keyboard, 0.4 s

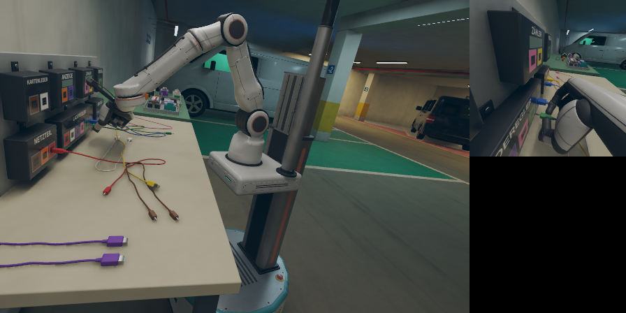R -498 304 970, -55 83 9, -13 -19 97, 0, tips 26 51 155, 26 79 157, 9 65 89, -14 61 79, -32 60 72. Base. Camera 1210, 6 31 95, 98 -18 0

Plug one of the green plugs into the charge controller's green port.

> a9 s2
